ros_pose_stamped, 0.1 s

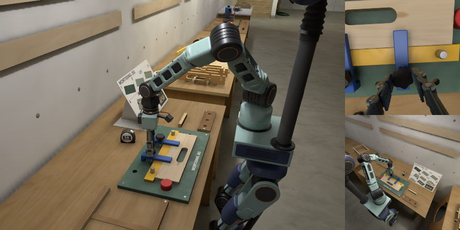R 443 172 925, 1 0 -100, -21 98 0, 40. Base. Camera 92 1099 1615, 24 -85 -47, -96 -28 2
pose: {position: {x: 0.4431, y: 0.1721, z: 0.9250}, orientation: {x: -0.106, y: 0.994, z: 0.000, w: 0.004}}
gripper: {position: 0.0405}
base: {forward: 0.0000, left: 0.0000, turn_left: 0.000}

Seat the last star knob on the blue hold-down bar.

pose: {position: {x: 0.4440, y: 0.1727, z: 0.9260}, orientation: {x: -0.100, y: 0.995, z: 0.002, w: 0.006}}
gripper: {position: 0.0313}
base: {forward: -0.0001, left: 0.0000, turn_left: 0.000}
